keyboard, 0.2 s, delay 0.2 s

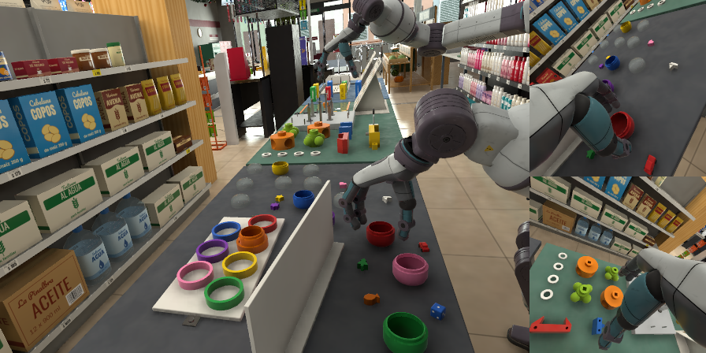R 266 130 1365, 0 100 0, -81 0 59, 119, tips 21 -14 152, 30 130 154, 6 130 155. L 193 361 611, 0 100 0, 69 0 -72, 72, tips 21 -11 153, 30 -104 155, 6 -105 155. Base. Camera 402, -4 35 94, 99 12 0

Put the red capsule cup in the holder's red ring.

L> x21 thumb 0 2 0 middle 0 1 0
